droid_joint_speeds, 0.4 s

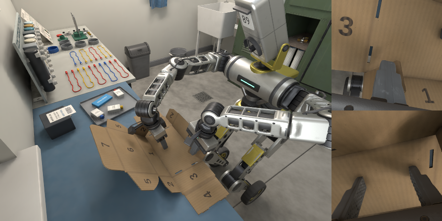R joints 99 2 -107 43 -62 97 -141, 528 -49 817, -25 0 -97, 0 -100 0, 64. L joints 119 32 -116 102 -70 64 -118, 459 90 852, 14 -17 -98, -1 -98 17, 0. Torso joints 242. Base. Camera 764 422 1428, -38 -67 -64, -86 51 -2

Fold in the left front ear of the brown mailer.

[-0.01, 0.00, 0.00, -0.01, 0.00, 0.00, -0.01, 0.41, 0.07, 0.31, 0.04, -0.31, 0.10, 0.11, -0.57, 1.00, 0.003, 0.000, 0.000, 0.000]
